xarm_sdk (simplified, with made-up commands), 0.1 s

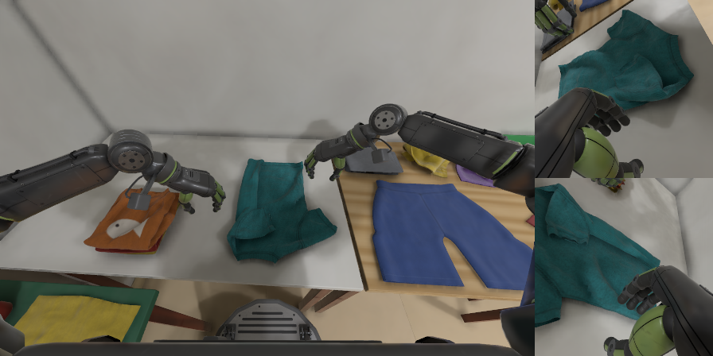R 482 -167 878, -1 -2 -100, 25 97 -2, 45, tips 15 17 125, 21 77 126, 4 77 125, -12 78 122, -28 80 109. L 372 174 867, -3 13 -99, -26 96 13, 45, tips 15 -17 124, 21 -77 125, 4 -77 125, -12 -78 121, -27 -80 110. Base. Camera 100 0 1298, 66 0 -75, 0 -100 0
right.set_servo_cartesian([482.0, -166.6, 878.4, -178.9, -0.2, 165.7])
right.set_gripper_position(399)
right.move_thumb(15.2, 16.8, 124.6)
right.move_index(21.1, 76.6, 125.5)
right.move_middle(4.3, 77.0, 125.4)
right.move_ring(-12.2, 77.6, 121.6)
right.move_little(-27.8, 79.7, 109.1)
left.set_servo_cartesian([371.5, 173.8, 866.6, 172.3, 0.3, -164.6])
left.set_gripper_position(400)
left.move_thumb(15.1, -16.8, 124.1)
left.move_index(21.0, -77.0, 125.4)
left.move_middle(3.9, -77.0, 125.4)
left.move_ring(-12.2, -77.5, 121.4)
left.move_little(-27.5, -80.0, 109.7)
base.move(0.0, 0.0, 0.0)

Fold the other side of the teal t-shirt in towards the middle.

right.set_servo_cartesian([506.2, -170.3, 876.3, -179.5, 0.1, 166.2])
right.set_gripper_position(401)
right.move_thumb(15.3, 16.5, 124.6)
right.move_middle(4.4, 76.8, 125.7)
right.move_ring(-12.2, 77.8, 121.7)
right.move_little(-27.8, 79.9, 109.1)
left.set_servo_cartesian([345.3, 174.3, 856.7, 170.7, 0.1, -164.6])
left.set_gripper_position(403)
left.move_thumb(15.2, -16.5, 124.1)
left.move_index(20.9, -76.8, 125.1)
left.move_middle(3.9, -77.1, 125.3)
left.move_ring(-12.2, -77.7, 121.4)
left.move_little(-27.4, -80.2, 109.7)
